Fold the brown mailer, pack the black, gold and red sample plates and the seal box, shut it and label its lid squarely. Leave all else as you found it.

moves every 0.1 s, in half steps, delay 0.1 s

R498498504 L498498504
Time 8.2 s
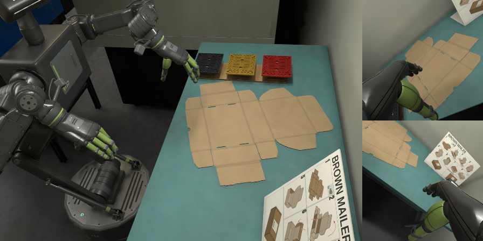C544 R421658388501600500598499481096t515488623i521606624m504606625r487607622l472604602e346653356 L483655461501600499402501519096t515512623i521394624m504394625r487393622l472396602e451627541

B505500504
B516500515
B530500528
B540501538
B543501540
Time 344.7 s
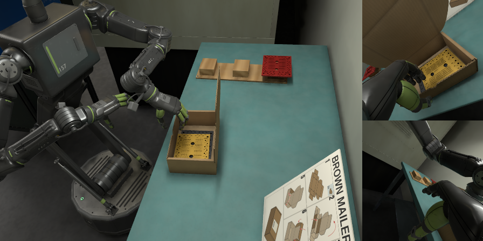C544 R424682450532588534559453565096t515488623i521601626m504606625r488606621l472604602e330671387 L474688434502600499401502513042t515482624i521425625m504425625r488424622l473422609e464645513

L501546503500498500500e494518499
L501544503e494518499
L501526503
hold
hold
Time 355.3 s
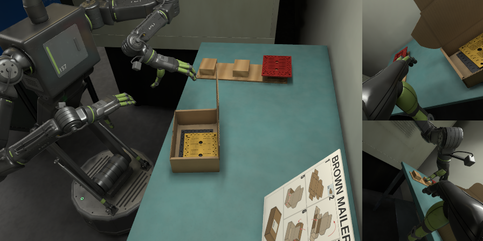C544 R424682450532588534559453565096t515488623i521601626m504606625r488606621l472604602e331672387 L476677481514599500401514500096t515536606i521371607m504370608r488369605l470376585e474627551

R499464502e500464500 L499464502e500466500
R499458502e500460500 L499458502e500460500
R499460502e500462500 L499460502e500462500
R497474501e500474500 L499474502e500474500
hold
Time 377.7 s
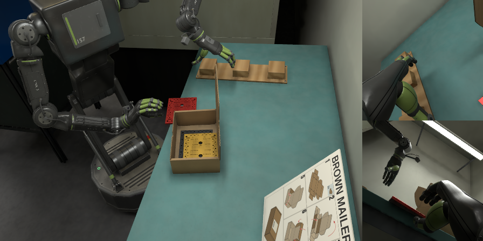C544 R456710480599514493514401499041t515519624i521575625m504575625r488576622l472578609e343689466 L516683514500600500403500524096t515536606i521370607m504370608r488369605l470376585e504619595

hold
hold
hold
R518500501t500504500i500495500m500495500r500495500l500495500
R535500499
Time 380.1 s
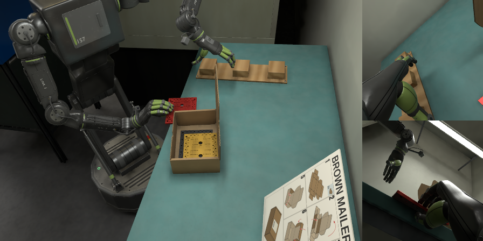C544 R467711479599514492514401499017t515530624i521561625m504561625r488564622l472565609e354690469 L516683514500600500403500524096t515536606i521370607m504370608r488369605l470376585e504619594

Rt500504500i500496500m500496500r500495500l500495500
Rt500504500i500495500m500495500r500495500l500495500
Rt500504500i500495500m500495500r500495500l501495500
Rt500504500m500500499r500495500l501494500
Rt500507498i500495498m500498499r500493500l500494500
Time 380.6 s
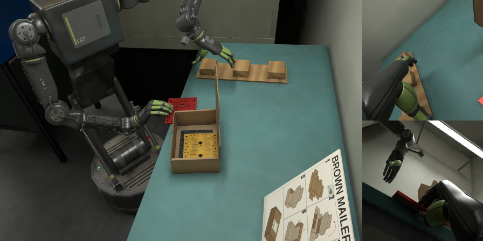C544 R467710479599514492514401499005t515535624i521555626m504555626r488556622l472557609e354690469 L516683514500600500403500524096t515536606i521370607m504370608r488369605l470376585e504619595

Rt502523490i499487494m501493496r500494498
R497498501t505537480i498479490m501488495r501493497
Rt506541475i498477488m501488494r501492496l501497499
Rt506541476i498477488m500488494
hold
hold
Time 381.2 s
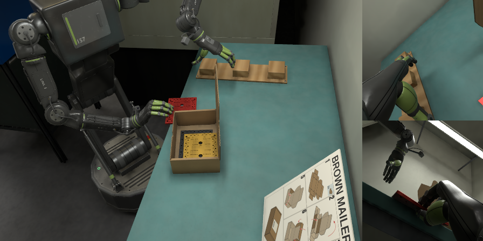C544 R467710479599514492514401499001t515537624i522553625m504553625r487553622l472551609e354690468 L516683514500600500403500524096t515536606i521370607m504370608r488369605l470376585e504619594

Rl502497499
hold
hold
R497494501
R496490503
R496488503
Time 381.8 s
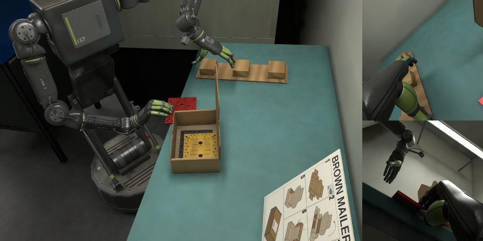C544 R467710479599514492514401500001t515537624i521553625m502553624r487552622l472550609e353690468 L516683514500600500403500524096t515536606i521370607m504370608r488369605l470376585e504619594

R498484504
R501474503t506541475m503490495l500499500
R501468503e497496489
R502464505
R503462506501500498500t504540476i498475487l499500500
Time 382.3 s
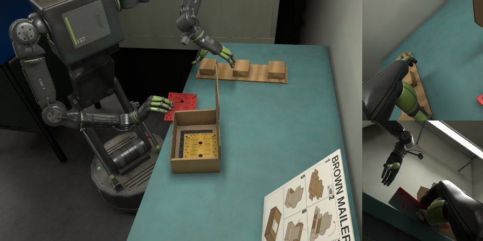C544 R467704480599515492515401499000t516538623i521554625m505553625r487551621l473549609e352689467 L516683514500600500403500524096t515536606i521370607m504370608r488369605l470376585e504619595

R502462505
R501470503
R499484502t503538477i498473485l501500500
hold
hold
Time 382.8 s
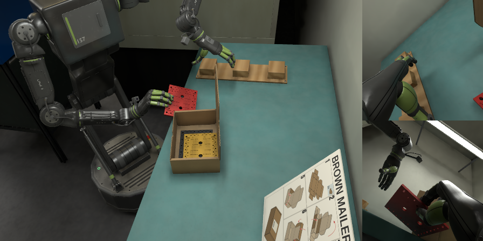C544 R468698481599514492514401499000t517539623i521555626m506553625r487550621l472550609e350689466 L516683514500600500403500524096t515536606i521370607m504370608r488369605l470376585e504619595

Rt502537478i498472485m499489494l501499499
R497496501
R499488502496500498500
R503474504491498500500
R505464503488498500500
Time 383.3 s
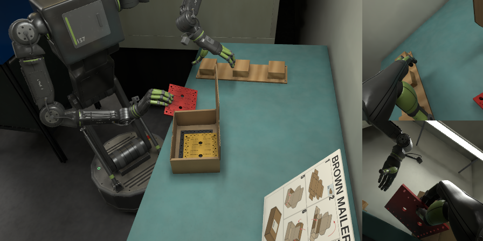C544 R469697481599514492514401501000t517539623i521556626m503552625r488550621l473549609e350689466 L516683514500600500403500524096t515536606i521370607m504370608r488369605l470376585e504619595

R505458503489498499500
R507460504488496500500
R508458502488496500500
R510458499490498501500t501537478i498471484r501495498
R513456498490498501500
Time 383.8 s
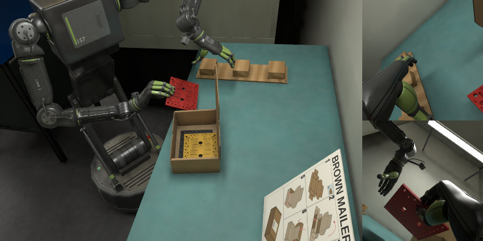C544 R471687482599515493516402512000t517539623i521556626m503552625r488550621l473549609e350687462 L516683514500600500403500524096t515536606i521370607m504370608r488369605l470376585e504619595

R515456497490496501500
R515456497490496501500
R510464499492498502500t500537479r501495497e511490483
hold
R497494501
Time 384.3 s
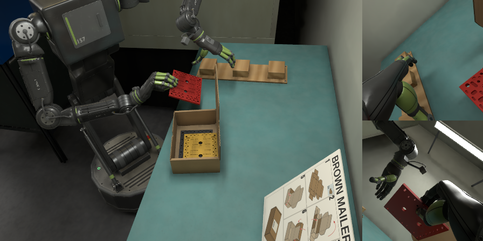C544 R476677481598518495518404520000t517539623i521556626m503552625r488549621l473549609e352685458 L516683514500600500403500524096t515536606i521370607m504370608r488369605l470376585e504619595

hold
hold
R503490481498498499500
R510482462497498501500t499536479
R512480449498498504500
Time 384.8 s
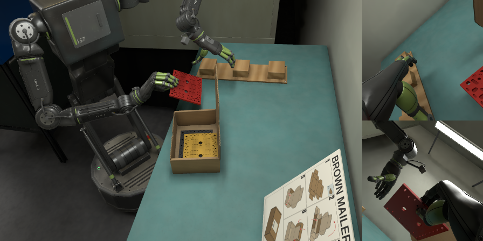C544 R477676479598518495518404521000t517539623i521556626m503552625r488549621l473549608e353684456 L516683514500600500403500524096t515536606i521370607m504370608r488369605l470376585e504619595

R510484448497498505500
R508484448498498504500
R507486442498496504500
R506490435499496506500
R505490429499498506500
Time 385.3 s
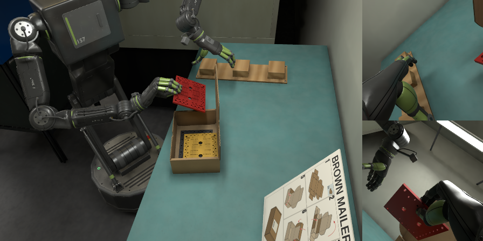C544 R480673463597523498523405523000t517539623i521556626m503552625r488549621l473549608e355676446 L516683514500600500403500524096t515536606i521370607m504370608r488369605l470376585e504619595

R504492431499498506500t498536480i498470484
R504492431499498506500
R505492429499498506500
R505490429499498506500
R505492432499498506500
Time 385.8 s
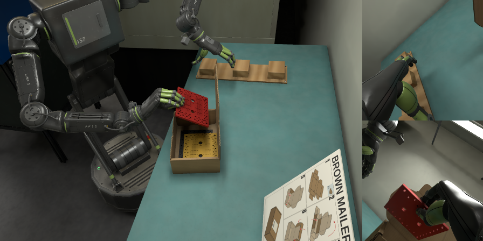C544 R482672444596529499528407524000t517539623i521555626m503552625r488549621l473549608e357664435 L516683514500600500403500524096t515536606i521370607m504370608r488369605l470376585e504619595

R506494439500498509500e521452475
R511498451500500512500e521456479
R514500462500500516500e522462485
R514506474499500518500
R516504479499500518500t497536480i498470483r501496498l501499500
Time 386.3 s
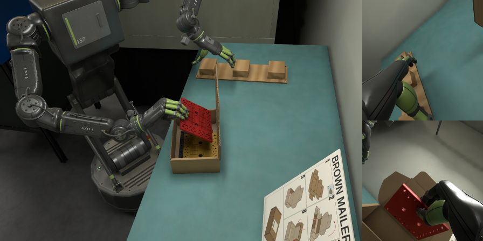C544 R485672430592540501539411524000t517539623i521555626m503552625r488549621l473549608e361652429 L516683514500600500403500524096t515536606i521370607m504370608r488369605l470376585e504619595

R514514487501500519500
R513518493499502518500
R513522498500502516500
R513520498501500514500
R506512501500500509500
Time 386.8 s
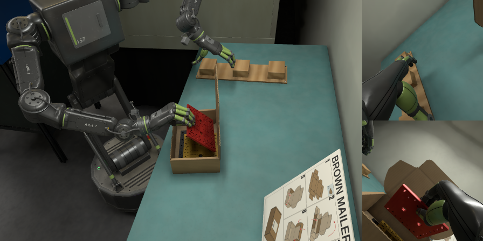C544 R490678427583555501553419523000t516539623i521555626m503552625r488550621l473549609e367646428 L516683514500600500403500524096t515536606i521370607m504370608r488369605l470376585e504619595

hold
hold
hold
hold
Rt496536480l501498499
hold
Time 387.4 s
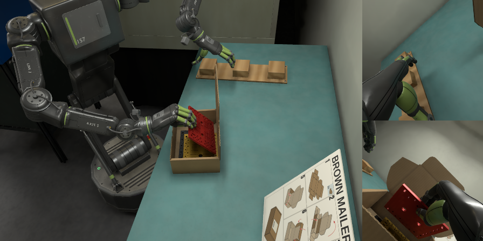C544 R491680427582558501556420523000t516539623i521555626m503552625r488550621l473549609e369645428 L516683514500600500403500524096t515536606i521370607m504370608r488369605l470376585e504619595

R496494503
hold
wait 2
R500510500501502498500
R503522499501504498500
R502524501501504498500
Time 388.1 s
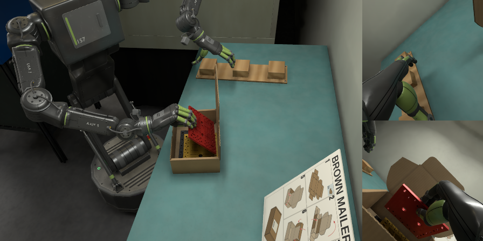C544 R491680427582557500556420523000t516539623i521555626m503552625r488550621l473548609e369646429 L516683514500600500403500524096t515536606i521370607m504370608r488369605l470376585e504619595

R500518500501504498500
R498516499499504502500
R497510501499504506500
R495508502500502512500
R493508501500502516500
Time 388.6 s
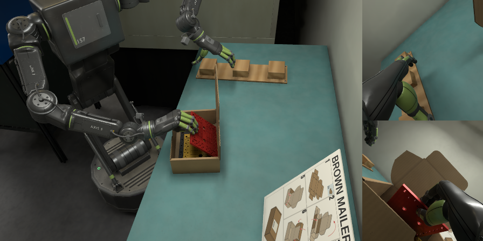C544 R492687427581559497558421520000t516539623i521555626m503552625r488550621l473548608e370650431 L516683514500600500403500524096t515536606i521370607m504370608r488369605l470376585e504619595

R495508502499502518500i498470483m502490495r500497499l500501500
R495508502499502518500
R496512500499502518500m501492496r500498499
R496512500499502518500
R497510501498502512500t497539478m500493497
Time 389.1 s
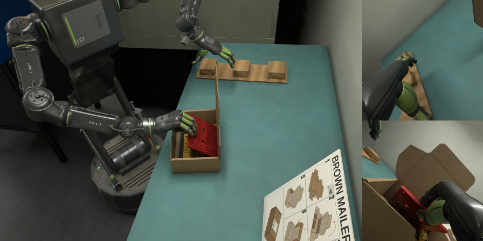C544 R490689427571570497570431518001t516537624i521554625m505551624r488548621l473549608e370645429 L516683514500600500403500524096t515536606i521370607m504370608r488369605l470376585e504619595

hold
hold
hold
R500506500502504508500t497521491i499485493m500497498r500499500
R503508499504508514500t500501500i500499500m500499500r500500501
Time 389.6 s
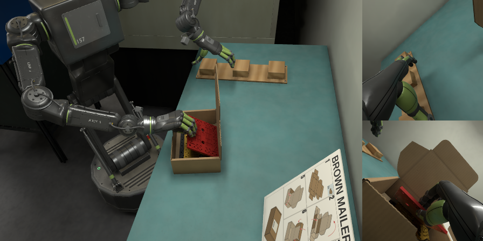C544 R490690427567574496573434517001t515536624i521553625m505551625r488548620l473549608e370644428 L516683514500600500403500524096t515536606i521370607m504370608r488369605l470376585e504619595

R504506497505510516500t500498500i500503500m500502500r500502500l500502500
R504506497505510516500t500498499i500505500m500505500r500505500l499504500
R503502499504510514500t500493499i500512500m500514501r500512500l499514501
R501502498505510512500t499481499i500524500m500525501r500522501l499527501
R500502500507510513500t499475498i500523500m500520500r500525501l500525501
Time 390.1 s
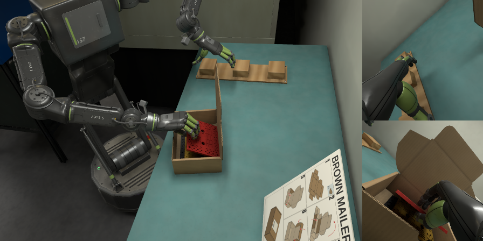C544 R491692427556582494583444507020t516527624i521562625m505561625r488556621l472558609e372643429 L516683514500600500403500524096t515536606i521370607m504370608r488369605l470376585e504619595

R501500498506510515500t499478498m500516500l500517500
R501500498506510515500t499486498i500505500r500512500l501509500
R499504497505512512500t500494499l501506500
R499504497505514512500t500501500
R498506499504514514500t500506501
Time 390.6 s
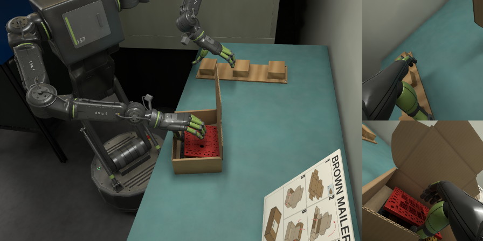C544 R491694426545589494589455495068t515499622i521581625m504582625r488581622l472584610e374643429 L516683514500600500403500524096t515536606i521370607m504370608r488369605l470376585e504619595

R501504498505512512500t500508501
R499508497505510512500t500509502
R497508496503510511500t500508501
R496508498503508511500
R496508498504506509500
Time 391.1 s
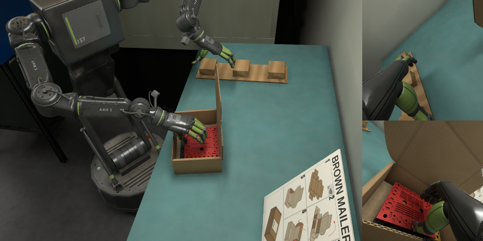C544 R491697425534594494593466484056t515511624i521581625m504582625r488581622l473584610e377644431 L516683514500600500403500524096t515536606i521370607m504370608r488369605l470376585e504619595

R496506498502504508500
R497508501501504510500
R497508501502504508500
hold
hold
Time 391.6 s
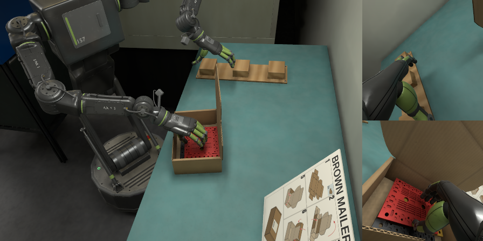C544 R491699425526597495594474479054t515513624i521581625m504582625r488581622l473584610e381642433 L516683514500600500403500524096t515536606i521370607m504370608r488369605l470376585e504619595

Rt500499501
hold
R496498500t500492501i500506500m500505500r500506500l500505500
R494472499t500487500i500509500m500509500r500510500l500508498
R486440497t500485500
R469416490t500494499l500503499
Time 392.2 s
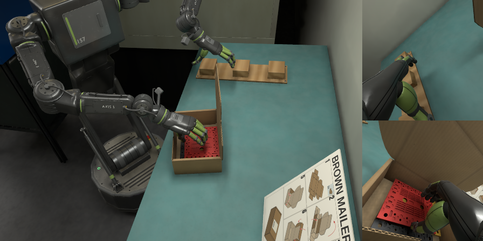C544 R490695425526597495594474479069t515504625i521588625m504588626r488589622l473590609e380641432 L516683514500600500403500524096t515536606i521370607m504370608r488369605l470376585e504619595

R450416484499502502500t500500499l500500501
R423438474501504503500t500503500
R398464465502506501500l500501500
R383482456502510501500l500502499
R375492454501510503500e386486478
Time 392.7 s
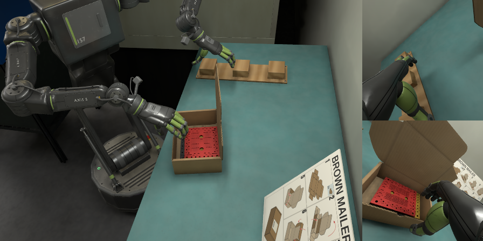C544 R471679418525597494593474475073t515503625i521590625m504590625r488591622l473591608e363633423 L516683514500600500403500524096t515536606i521370607m504370608r488369605l470376585e504619595

R373496453501510503500e386484487
R373496453503510504500e387486497
R372496455503510504500l500499501e387482506
R372496455501510503500e389478514
R373496453501510503500l500500501
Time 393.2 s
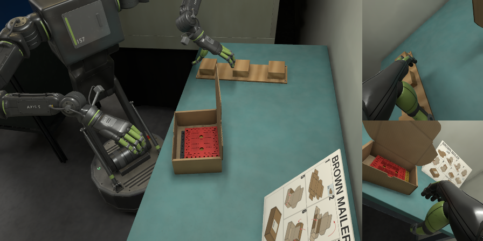C544 R437678405522597492591476466073t515503625i521590625m504590625r488591622l472593608e331629420 L516683514500600500403500524096t515536606i521370607m504370608r488369605l470376585e504619595

R373498453503512504500
R375496454503512504500
R383496456501510503500
R428496474
R474498493
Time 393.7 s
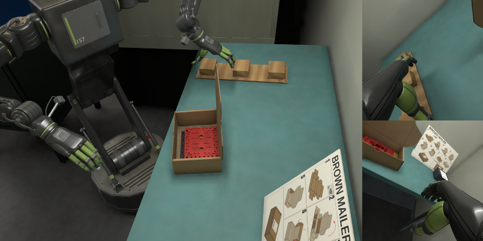C544 R404677392519598490588479457073t515503625i521590625m504590625r488591622l473591608e304624429 L516683514500600500403500524096t515536606i521370607m504370608r488369605l470376585e504619595

hold
hold
hold
hold
B501498503
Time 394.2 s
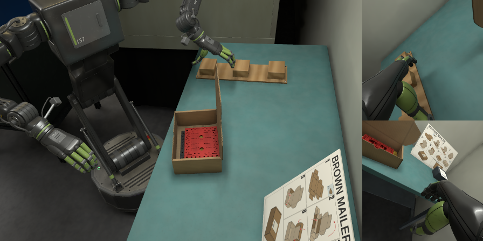C544 R404677392519598491588479457073t515503625i521590625m504590625r488591622l473591608e302623430 L516683514500600500403500524096t515536606i521370607m504370608r488369605l470376585e504619595

B503492510
B507484521
B512476533
B516468544
B519461553
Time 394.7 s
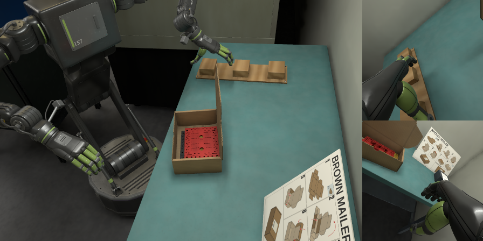C544 R411677387520598492591479464073t515503625i521590625m504590625r488591622l473591608e306623420 L514683517500600500401500517096t515536606i521370607m504370608r488369605l470376585e497619595

B522455560
B525450567
B528448572
B529445576
B530444578
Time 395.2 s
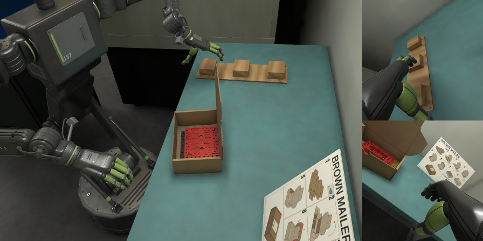C544 R437677372521598497597479488073t515503625i521590625m504590625r488591622l473591608e326623380 L504683523500600500400500492096t515536606i521370607m504370608r488369605l470376585e470619596

B530444578
B529445576
B527448572
B525451567
B522456561
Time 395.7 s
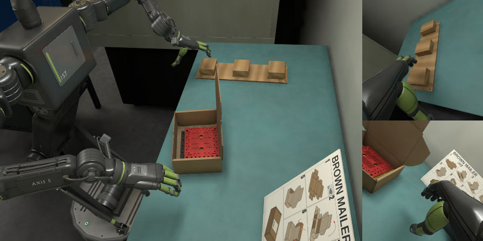C544 R471678362521598504597479516073t515503625i521590625m504590625r488591622l473591608e362623339 L493683526500600500407500464096t515536606i521370607m504370608r488369605l470376585e439619587

B519462552
B516468543
B512475533
B507484522
B503492510
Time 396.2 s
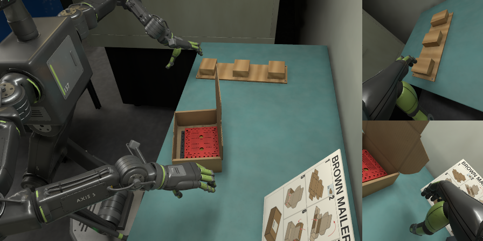C544 R491678362520598507593479532073t515503625i521590625m504590625r488591622l473591608e391623319 L485683527500600500414500449096t515536606i521370607m504370608r488369605l470376585e420619577

hold
hold
hold
hold
hold
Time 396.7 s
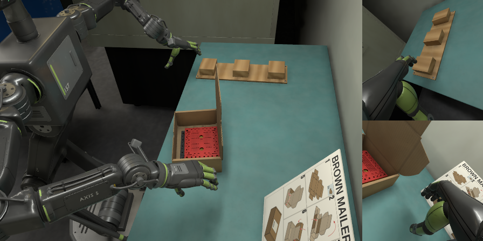C544 R492677362520598507592479532073t515503625i521590625m504590625r488591622l473591608e394623317 L485683528500600500415500448096t515536606i521370607m504370608r488369605l470376585e418619576

hold
hold
hold
hold
R475510463496496503500
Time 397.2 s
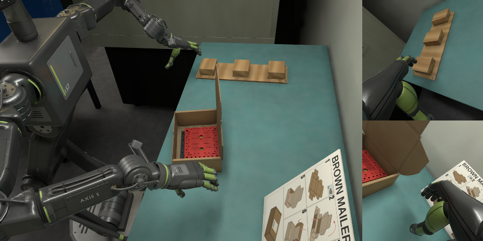C544 R492677362520598507592479532073t515503625i521590625m504590625r488591622l473591608e394623317 L485683527500600500415500448096t515536606i521370607m504370608r488369605l470376585e419619576

R450524425490494506500
R439528407489494508500
R440528410489492508500
R440528410489492508500
R441528413489492508500
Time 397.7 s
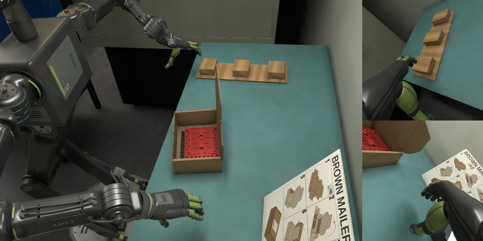C544 R479684342514599500591487539073t515503625i521590625m504591625r488591622l473591608e381621315 L485683527500600500415500448096t515536606i521370607m504370608r488369605l470376585e418619576

R443528414487492507500
R443528414487492507500
R441528413488492509500
R445526417489492508500
R464516448
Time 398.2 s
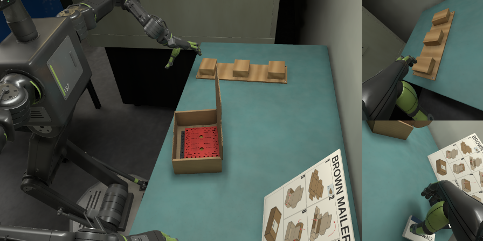C544 R463692317507599490588498547073t515503625i521590625m504591625r488591622l473591608e370618314 L485683527500600500415500448096t515536606i521370607m504370608r488369605l470376585e419619576

R486504483497498501500
hold
hold
hold
hold
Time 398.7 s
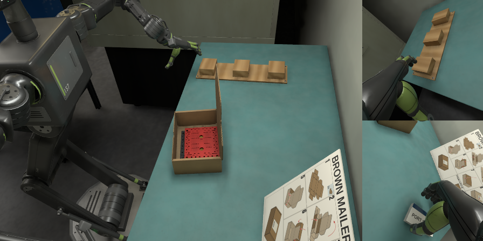C544 R460694313507599488588500548073t515503625i521590625m504591625r488591622l473591609e369618314 L485683527500600500415500448096t515536606i521370607m504370608r488369605l470376585e419619576

R501498503
R500498504
hold
hold
hold
R503516490506502506500
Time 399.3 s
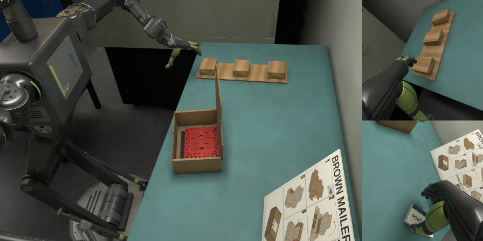C544 R460694313507599488588500548073t515503625i521590625m504591625r488591622l473591608e369618314 L485683527500600500415500448096t515536606i521370607m504370608r488369605l470376585e419619576

R507534479513502509500
R510538478516500509500
R511534481514500508500
R508528486
R504524489502502501500
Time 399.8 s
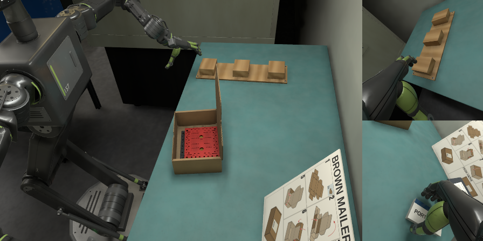C544 R463703309500600500588500548073t515503625i521590625m504591625r488591622l473591609e377622314 L485683527500600500415500448096t515536606i521370607m504370608r488369605l470376585e419619576

R501522489
R502520492
R502510496
Rm499501500
R498504499
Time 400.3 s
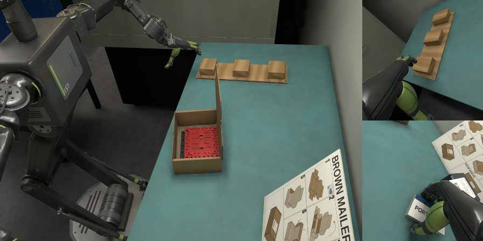C544 R464707307501600500588500547072t515503625i521590625m505589625r488591622l473591609e381625315 L485683528500600500415500448096t515536606i521370607m504370608r488369605l470376585e419619576

hold
Rt500505500i500494500m499494501r500494500l500494501
Rt500511500i500488500m499488501r500488500l500488501
Ri500488500r500488500
Rt500510500i500495500m500495500r500495500
Rt500503500i500497500m500495500r500496500
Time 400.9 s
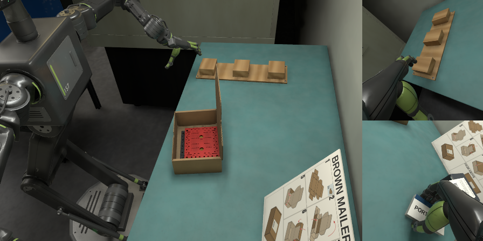C544 R464707307501600500588499547054t515511625i521579625m504581625r488580622l473579610e382625315 L485683528500600500415500448096t515536606i521370607m504370608r488369605l470376585e419619576

Rt500506500i500496500m500498500r500495500l500497500
Rt501523496i500486498m500493499
Rt503541489i500477495m501490497r500495499
Rt504545486i500475494m501488497r500494499
Rt503542487i499474494m501486497l500498500
